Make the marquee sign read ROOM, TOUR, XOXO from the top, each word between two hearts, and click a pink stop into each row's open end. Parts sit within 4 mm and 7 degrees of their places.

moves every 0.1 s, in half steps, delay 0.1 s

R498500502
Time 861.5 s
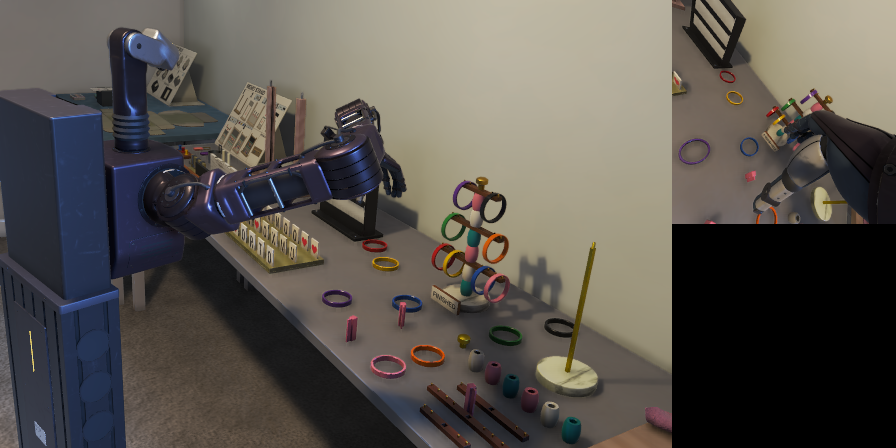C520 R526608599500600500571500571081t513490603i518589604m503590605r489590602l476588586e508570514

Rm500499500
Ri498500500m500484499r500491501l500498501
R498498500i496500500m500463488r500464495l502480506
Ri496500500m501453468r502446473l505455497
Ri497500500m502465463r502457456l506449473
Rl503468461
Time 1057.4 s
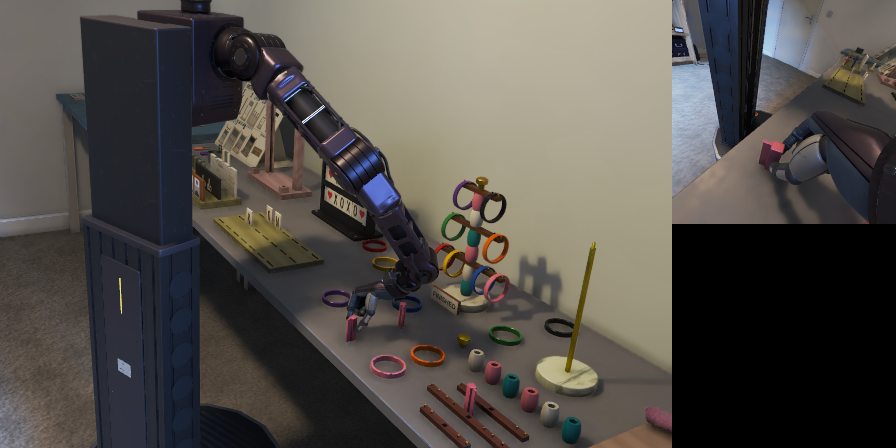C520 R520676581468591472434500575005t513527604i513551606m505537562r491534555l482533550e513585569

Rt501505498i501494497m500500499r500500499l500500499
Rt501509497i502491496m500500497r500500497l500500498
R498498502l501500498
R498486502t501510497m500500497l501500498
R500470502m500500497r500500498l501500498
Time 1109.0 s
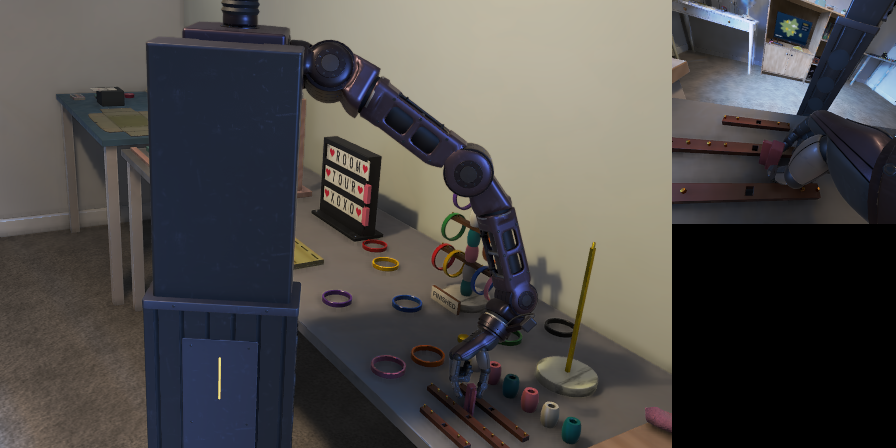C520 R571676522504591458401500489012t513522604i512557605m506537562r492534556l482533550e563579556

hold
Ri501495500
Rt500504500i501495500
Rt500504500i501495500
Rt500502500
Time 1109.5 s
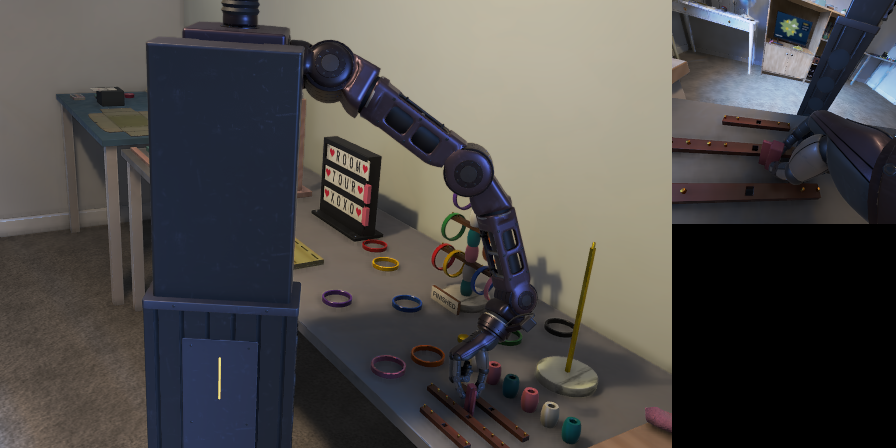C520 R571676522505591458401500489004t513527605i513551606m506537562r492534556l482533550e563579556

Rt500504498i500496498r500500499
Rt501508497i501492497m500500497r500500497l500500498
R498496502t501509497i501492497
R498486502
R500474502m500500497r500500498l501500498
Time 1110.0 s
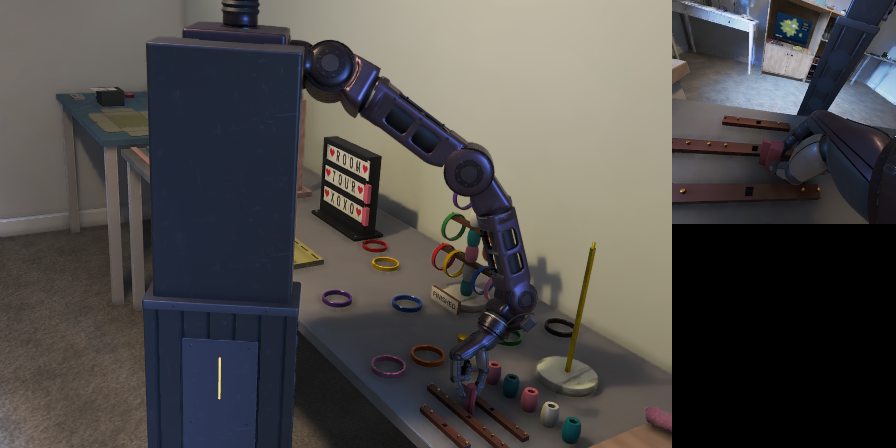C520 R571676522504591458401500489003t513528604i513550605m506537560r492534553l482533548e564579556

R500460502r500500498
R498448502m500500497r500500498l501500498
R498434502
R498426502m500500497r500500498l500500498
R498438502
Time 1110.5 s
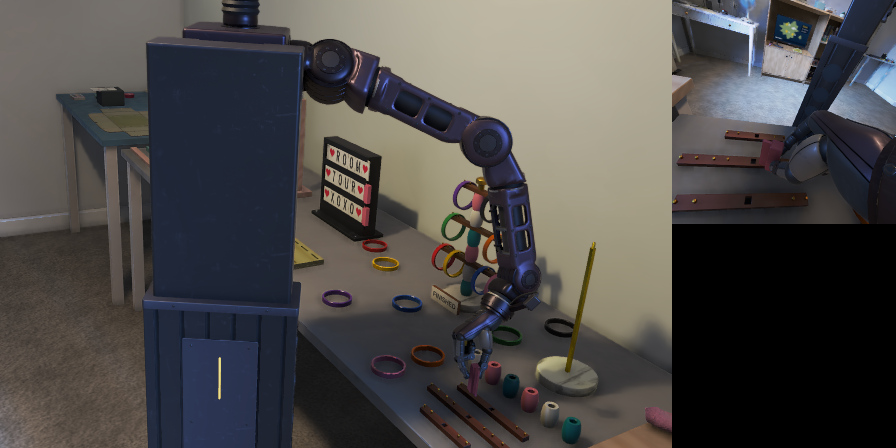C520 R571664522505591458401501489003t513528604i513550605m506537556r492534551l483533545e570566558

R498456502
R498478502m500501498r500501498l500501499
R498490502
hold
hold
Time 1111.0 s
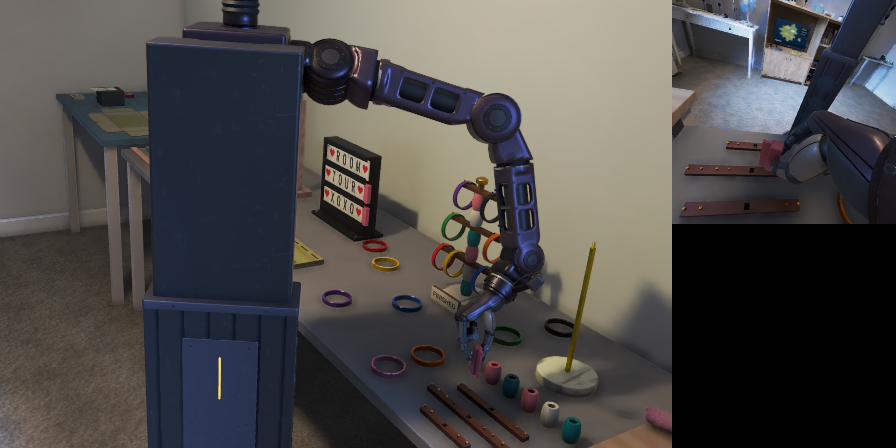C520 R571656522505591458401500489003t513528604i513550605m506538553r492534548l482534544e573557563

hold
R492498519500508500500
R485496540500516500500
R477494569500526500500
R470494588500532500500
R466492599500538500500
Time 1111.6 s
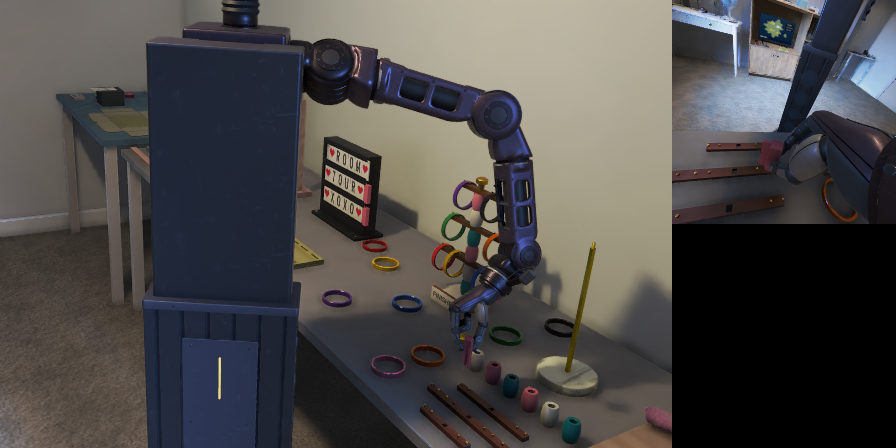C520 R568656531499591458400500502003t513528604i513550605m506538553r492534548l482534543e573555564

R465492603500540500500
R467492604500540500500
R465492603502540500500
R465492603502540500500
R463492601500540500500
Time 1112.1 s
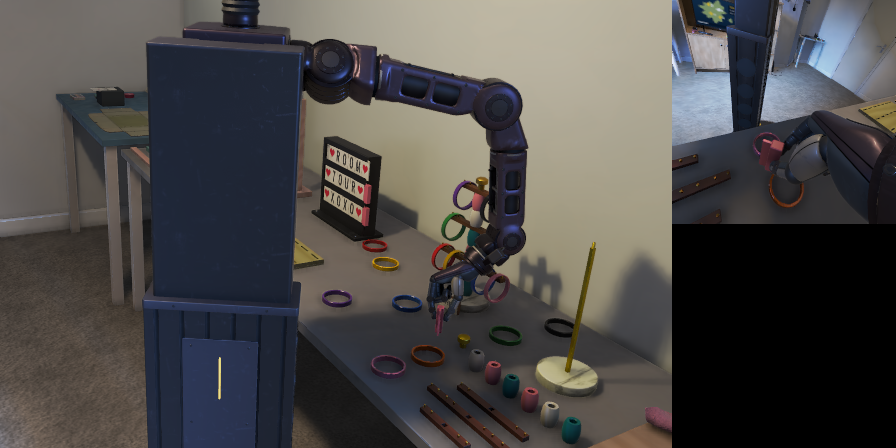C520 R559654557485591461407500536003t513528604i513550605m506538553r492534548l482534543e574551570

R463492601500540500500
R465492601500540500500
R465492603502540500500
R466492599502540500500
R466490599502540500500
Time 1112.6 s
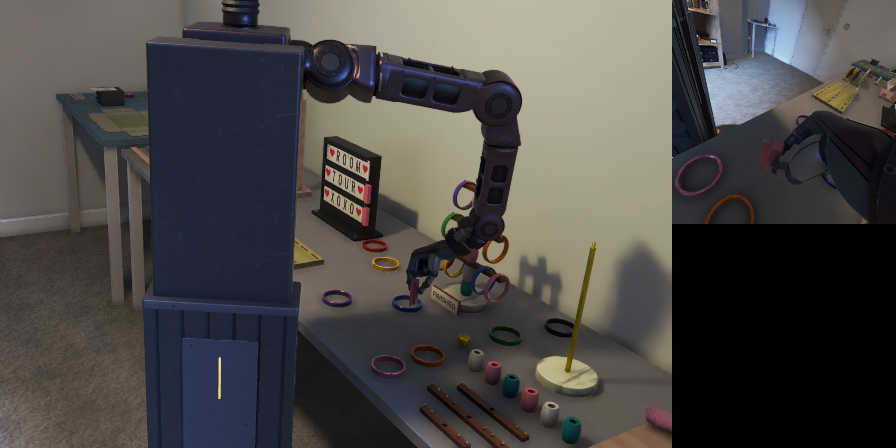C520 R550652583472591468425500566003t513528604i513550605m506538553r492534548l482534543e575549572

R470490598500540500500
R472490597500540500500
R475490593500540500500
R480490590502540500500
R481488590502540500500
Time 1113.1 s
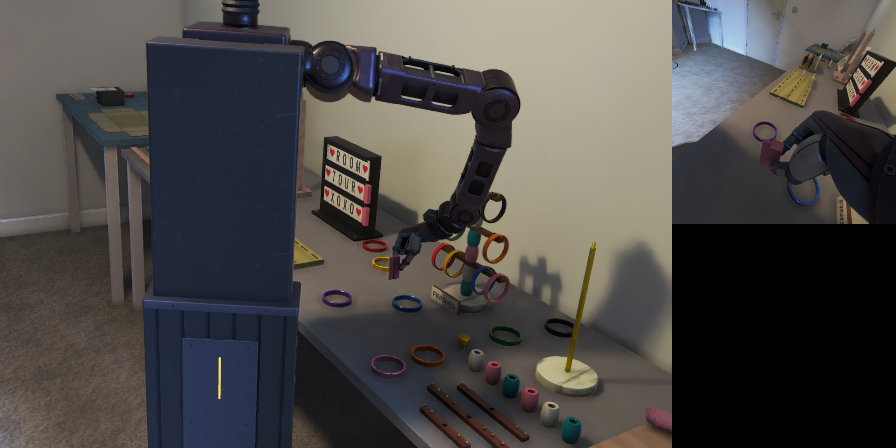C520 R543650608463590479452500588003t513528604i513550605m506538553r492534548l482534543e574549573

R486486589500538500500
R488486587500540500500
R490486586502540498500
R491486584502540498500
R493484582500540500500
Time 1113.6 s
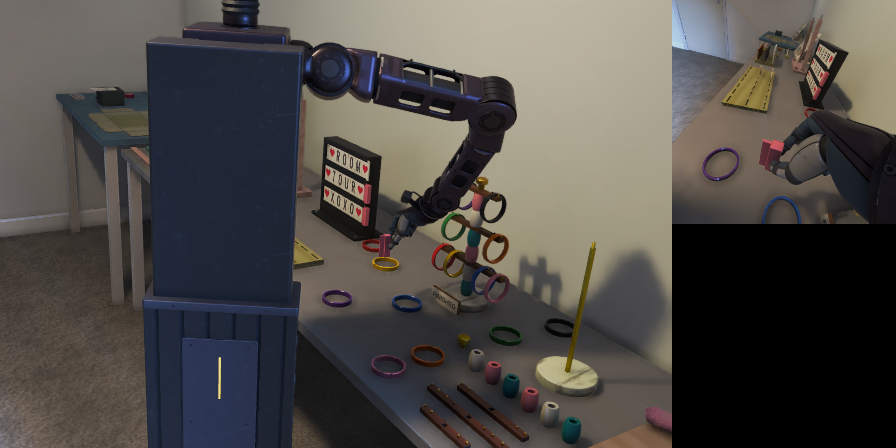C520 R540646630458591493484500599003t513528604i513550605m506538553r492534548l482534543e574553574

R495484582500540500500
R495484582500540500500
R493486582500538500500
R493486582500538498500e491528529
R495484582500540498500e488532530
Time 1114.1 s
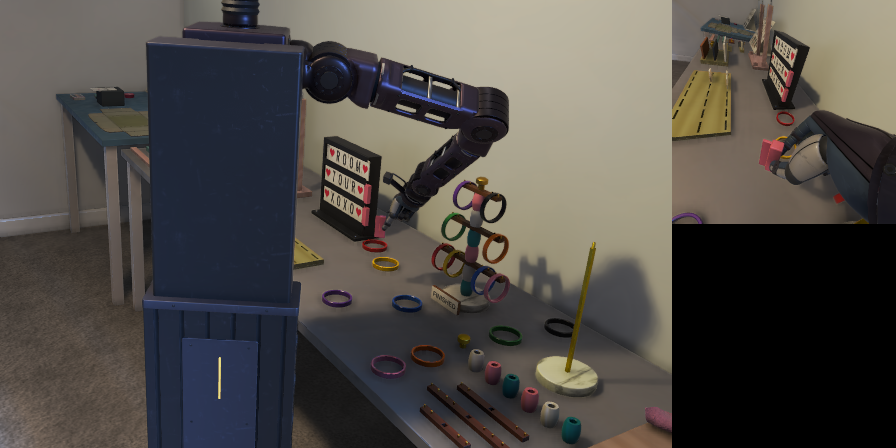C520 R539643651458590507518501598003t513528604i513550605m506538553r492534548l482534543e573558578

R495482582500540498500e486536532
R495484582500540500500e481542535
R493484580502540500500e477544538
R493484580502540498500
R493484580500540498500
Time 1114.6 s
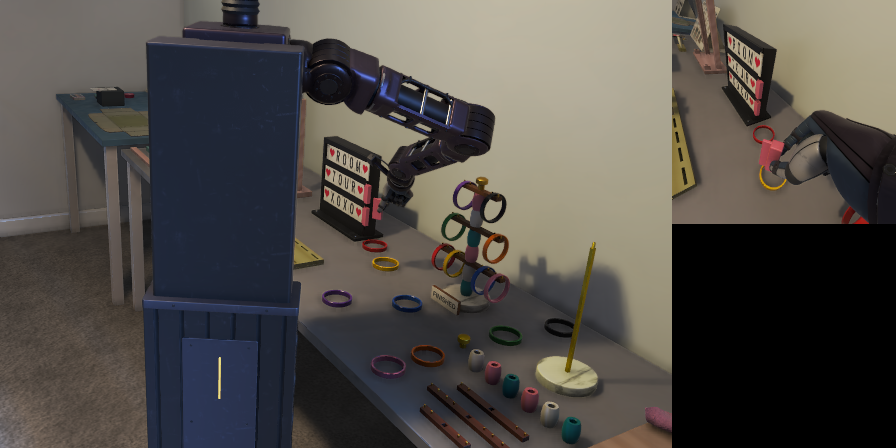C520 R538639672463590522551500586003t513528604i513550605m506538553r492534548l482534543e569568587

R493484582500540498500
R493484582500540500500
R493482582500540500500
R493484580500540498500
R493484582500540498500
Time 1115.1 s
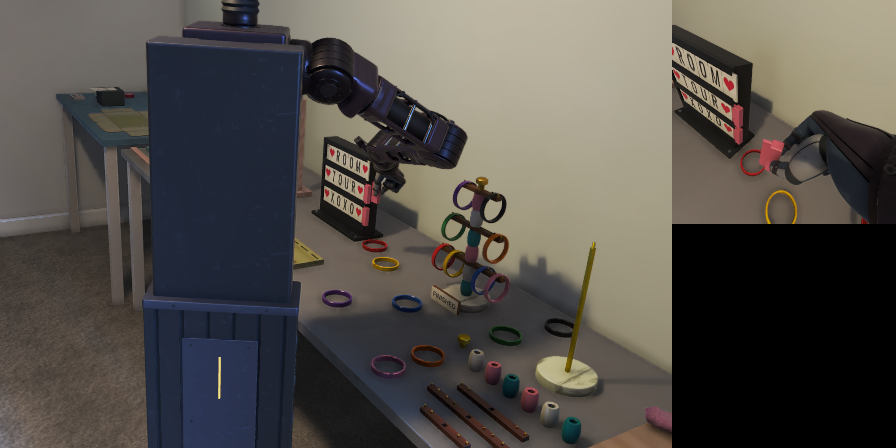C520 R537635693472591532577501563003t513528604i513550605m506538553r492534548l482534543e558579601

R492482588500536498500e430514583
R491478592502530498500e427500586
R493478580502518498500
R495484558t500508498i502491497r500501499l500501499
R498488534
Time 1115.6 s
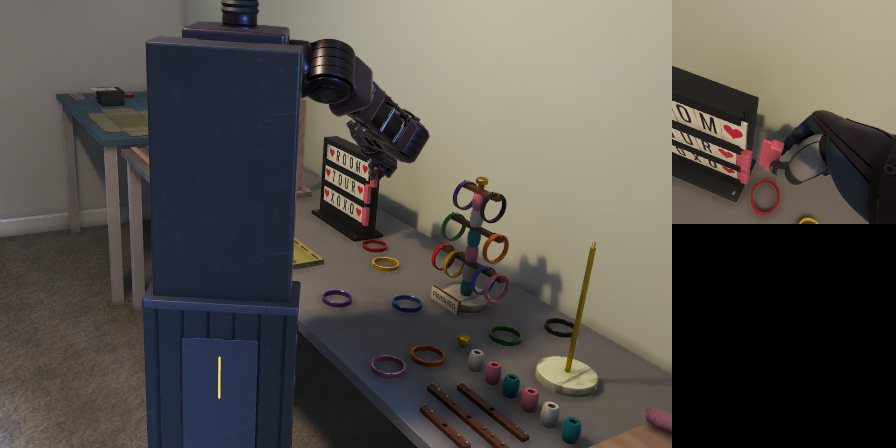C520 R536631715481591538590501543003t513528604i513550605m506538553r492534548l482534543e541582621

R499494516
R499496506
hold
hold
hold
hold
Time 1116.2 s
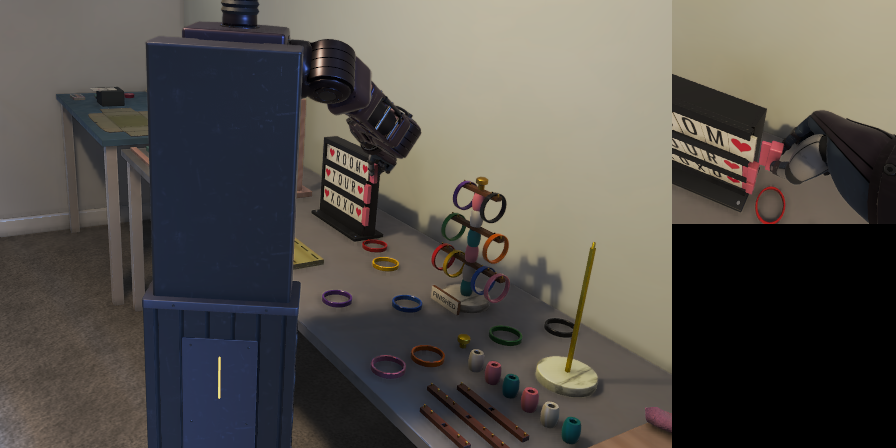C520 R536630718482591538590500543003t512528604i514549605m506538553r492535547l482535543e537581625

hold
R499498494
hold
hold
R498498498
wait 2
R498498498499510504500
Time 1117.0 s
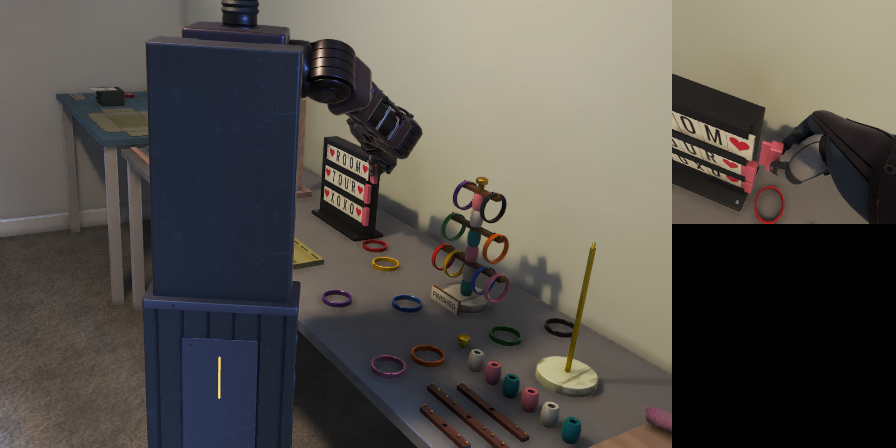C520 R536630718482591538590500543003t512528604i514549605m506538553r492535547l482535543e538581624

R498498500501516506500
R493498507501512506500t502509497i501492497r499501500
R490498512502506502500
R487498516
R489498516
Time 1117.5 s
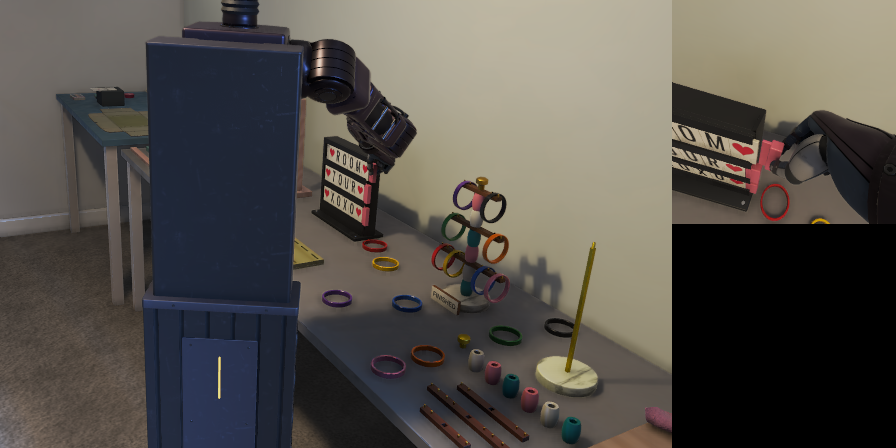C520 R535630720482590540593503535003t513528604i514550605m506538553r491536547l482535543e535581626

R487498516
R489498514
R490498508
hold
R498498500
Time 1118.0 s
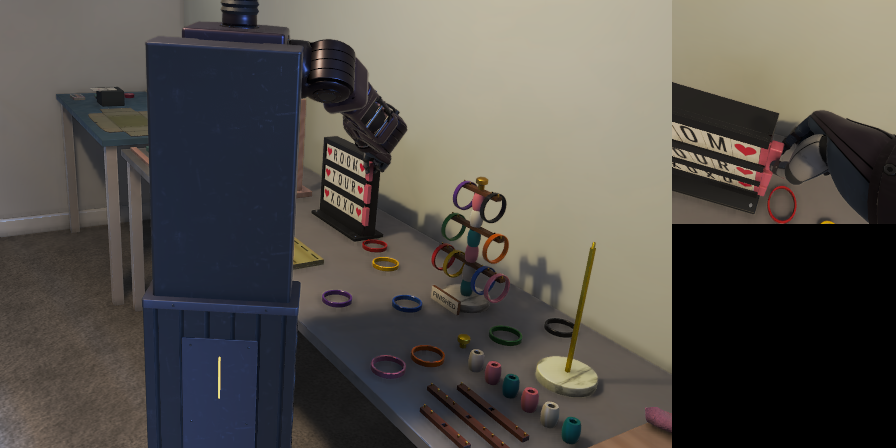C520 R533630723482590540594503535003t513528604i514550605m506538553r491536547l482535543e530580630

hold
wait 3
R495498503t503515495i502485494m500499501l500499501
R492498509t504524490i504476489r500500501
R490498512t505527487i504474486
R487498516r500500499
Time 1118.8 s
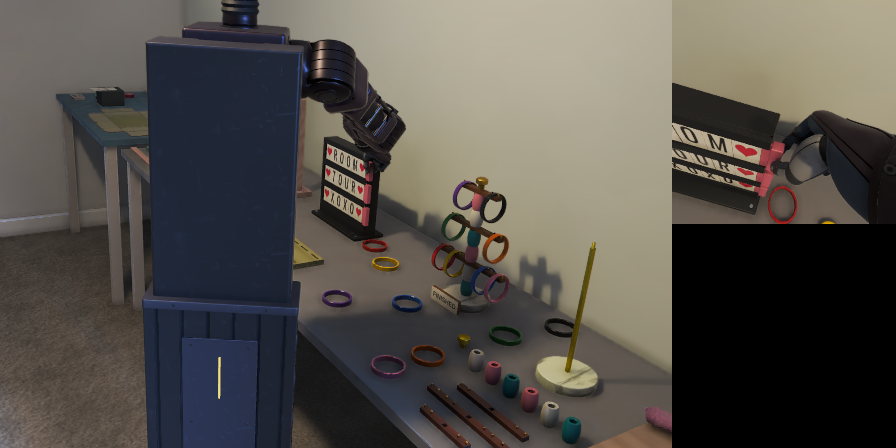C520 R533630724482590540594503535002t512529604i514549605m506537554r491536547l482535543e528580631

R487498518t507527487i505475487m500501499l500501499
R486498520t508527487
R486498520
Rt507526488i505474486
hold
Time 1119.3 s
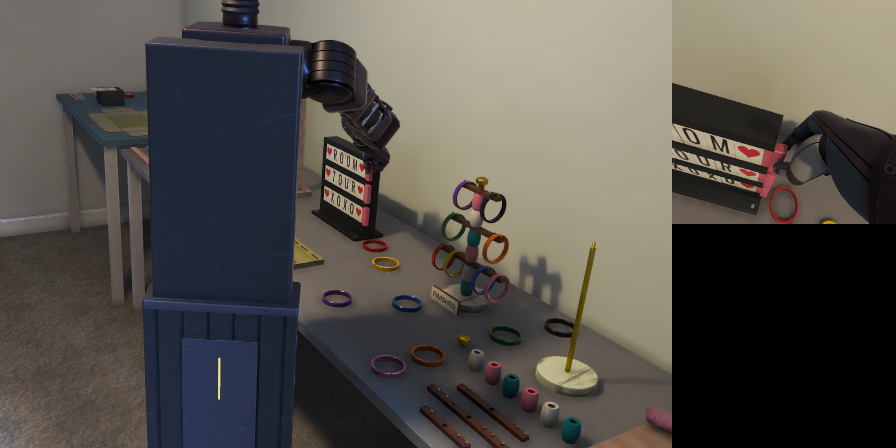C520 R532630725482590540594503534001t509529603i513548605m506538553r491536547l481535542e525579633

hold
hold
R492500509t508520492i504480491
R496500501t507515495i503485494
R501500494t506511497i502488496
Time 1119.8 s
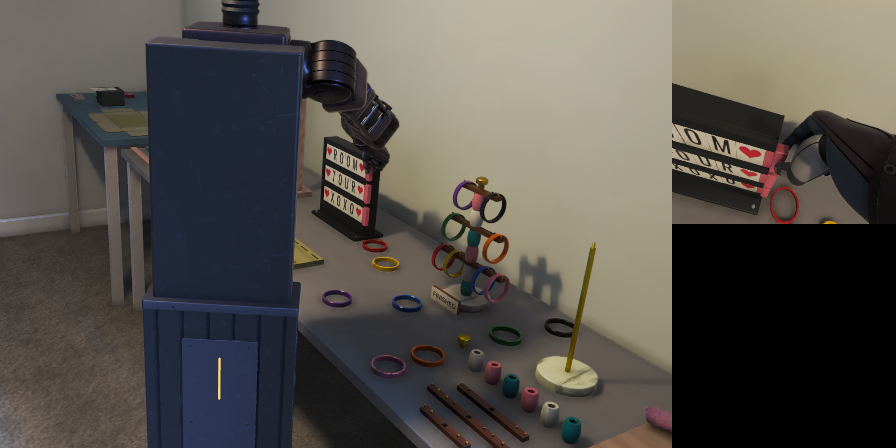C520 R532630725482590540594503534001t507530603i513549605m506538553r491536547l481535542e525579633

R502500490t505509498i502490497
R501500492t503507498i501492497
R501500494t502506499i501493498
Rt500505499i500494498m500499501r500500501l501499501
Rt500504499i500495498m500499502r500500502
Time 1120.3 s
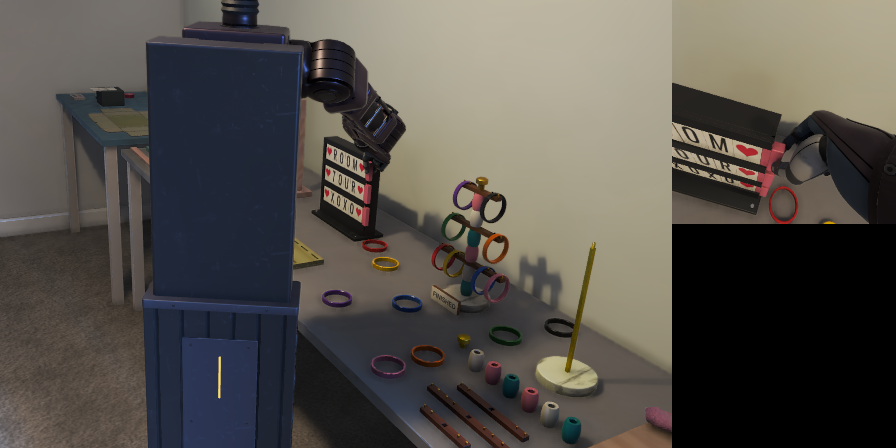C520 R533630724482590540593503535003t511528604i514550605m506538553r491536547l481535542e529580631

Rl501499502
Rt500504499i501496499m499500502r500499502
R499498494t500504499m499500502l500500502
Rr500499502
Rt500503499i500496499m500500502
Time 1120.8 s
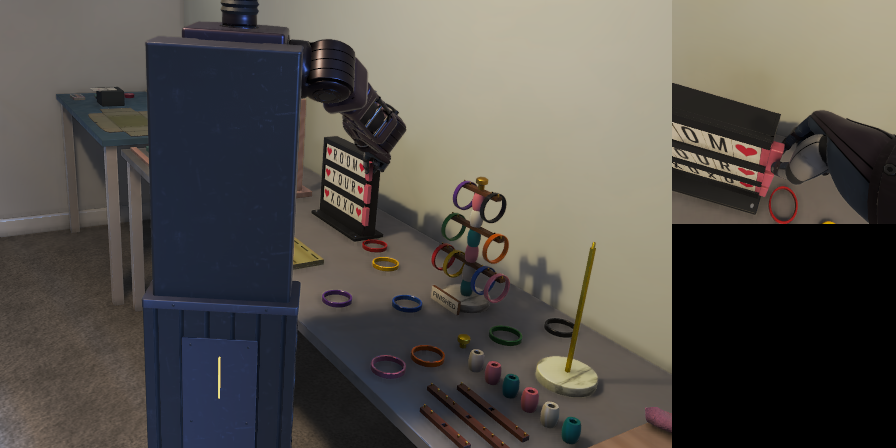C520 R533630724482590540593503535003t511528604i514550605m505537556r491535550l482534545e529580630

hold
Rt500502499i500498499
R501498494t500501500i501500500m500500499r500500499
R501498492t500498500i500502500
R501498492t500496500i500504500
R503498486500498498500t500494500i499507500m500500501r500500501l500500501
R507498475499492496500i499505500m500499503r500500503
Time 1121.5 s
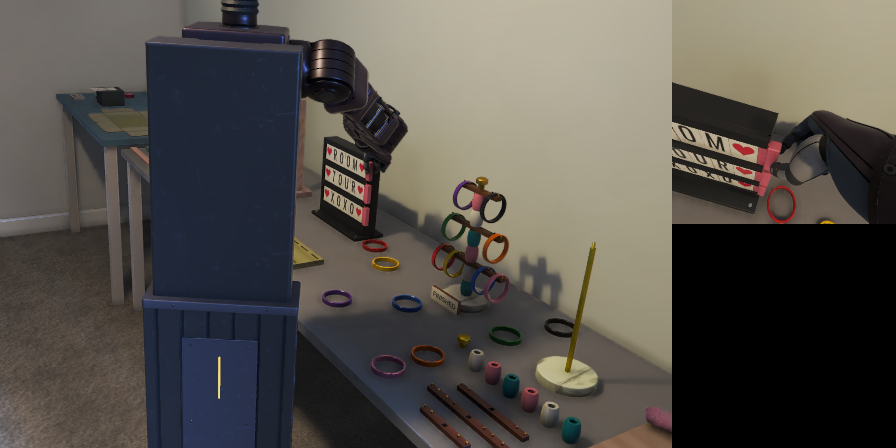C520 R533630723482590540594503535005t511526604i514552606m505537556r491535550l482534546e530580630

R500500457499486496500t501490500i499510500
R485500438499480496500t501480500i499520500m500499503r500500503l500500501e560510448
R463504424501478496500t501473500i499527500m500500502l500500501e561510442
R443506421500478498500t501477499i500522498m500501503r500500502l500500501
R432506427500478500500t500485498i500514498l500500501
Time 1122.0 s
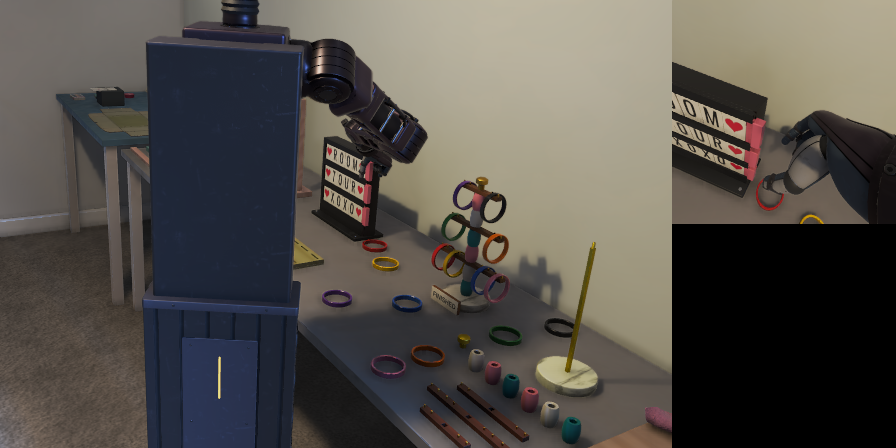C520 R531630711480591538589500547038t512504605i513575606m505536560r491534554l481534547e542583620

R433506433498480500500
R445506445498484500500t500497499r500499501l501499502
R459504460500488502500
R474502475500492502500
R484502485500496500500
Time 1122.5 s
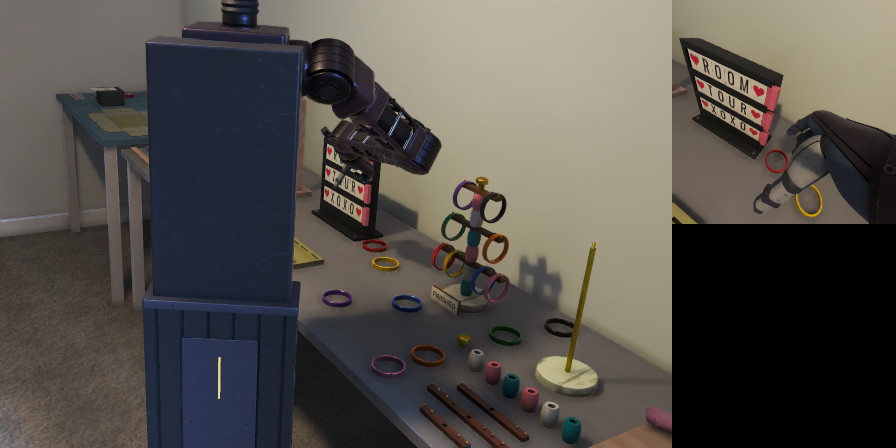C520 R517632696475591534580500559061t512490603i513589604m505537562r492534556l482533549e547586611

R491500492
R494498497500498500500
hold
hold
hold
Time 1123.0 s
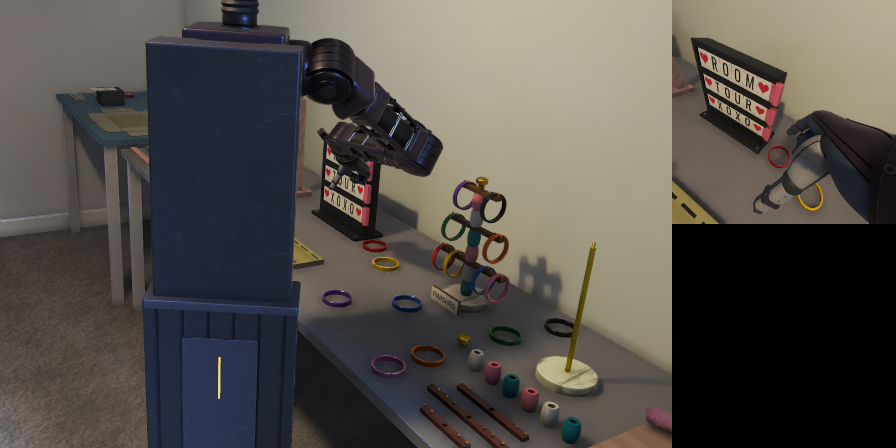C520 R515632694474591533579500561061t512490603i513589604m505537562r492533556l482533550e548586610

hold
hold
R498500500
hold
hold
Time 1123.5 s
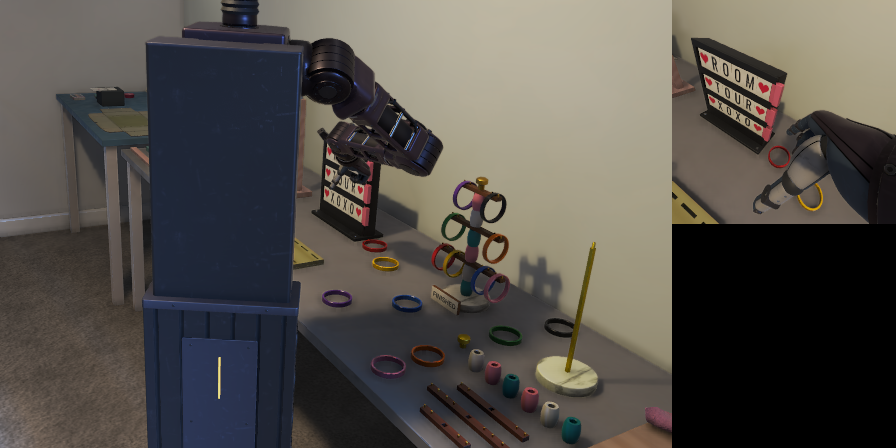C520 R515632694474591533579500561061t513490603i513589604m505537562r492533556l482533550e548586610

R498498500
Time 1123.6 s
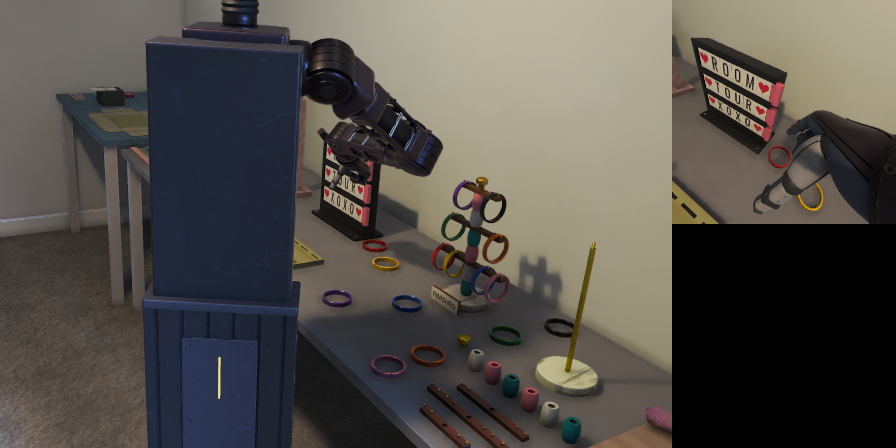C520 R515632694474591533579500561061t512490603i513589604m505537562r492533556l482533550e548586610

hold
hold
hold
hold
hold
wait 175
done
